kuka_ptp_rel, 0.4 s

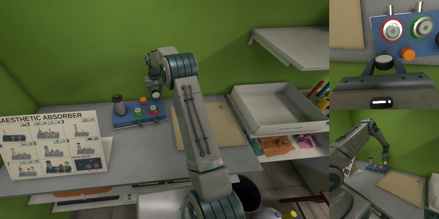R joints -7 51 1 68 -1 61 4, 696 91 115, 0 0 -100, -9 100 0, 51. Torso joints 592. Base. Camera 3 139 723, 67 -10 -73, -15 -99 0

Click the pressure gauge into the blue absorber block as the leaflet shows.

PTP_REL {A1 -0.03, A2 0.55, A3 -0.01, A4 0.01, A5 -0.01, A6 -0.54, A7 0.03}
GRIP(40.7)
